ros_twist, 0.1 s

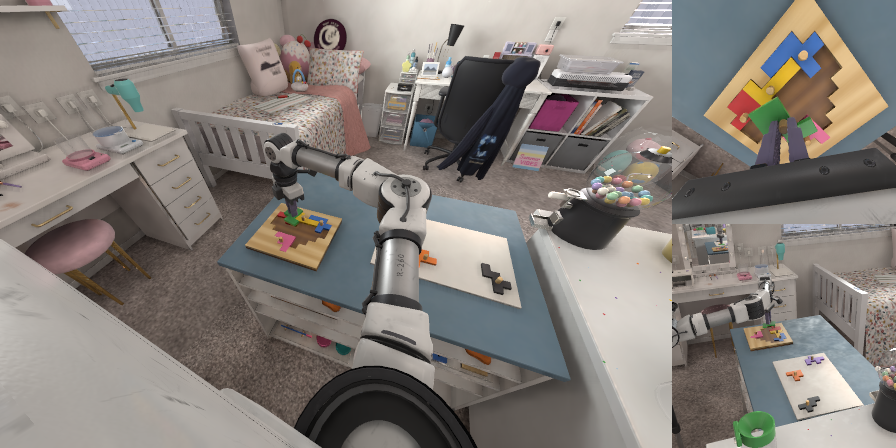R 690 410 94, 1 -1 -100, -46 -89 0, 11. Base. Camera 244 35 594, 64 31 -71, 43 -90 0

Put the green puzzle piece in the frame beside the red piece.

twist: {linear: {x: -0.020, y: 0.142, z: -0.005}, angular: {x: -0.02, y: 0.03, z: 0.60}}
gripper: {position: 0.000}
cmd_vel: {linear: {x: 0.000, y: 0.000}, angular: {z: 0.00}}
